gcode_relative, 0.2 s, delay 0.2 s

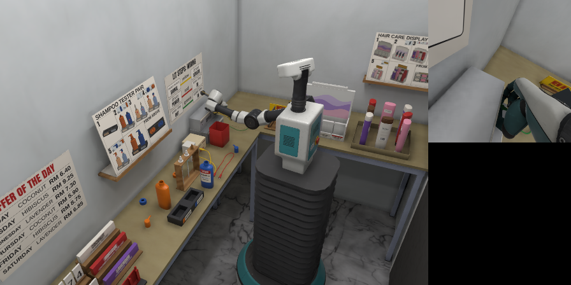R 670 -344 111, 20 1 -98, 5 -100 0, 1, tips 18 34 106, 19 56 108, 7 45 62, -10 43 56, -22 42 51. Base. Camera -445 1350 1264, 46 -68 -57, -84 -54 -4

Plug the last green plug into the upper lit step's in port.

G91 G1 X-4.4 Y-0.6 Z6.8 A0.0 B0.0 C0.0 S17.4
M100 (thumb) -0.3 -6.6 0.2
M100 (index) -1.3 10.3 -0.9
M100 (middle) 0.0 -2.0 7.1
M100 (ring) 0.2 -2.7 2.5
M100 (little) 0.5 -2.7 2.4
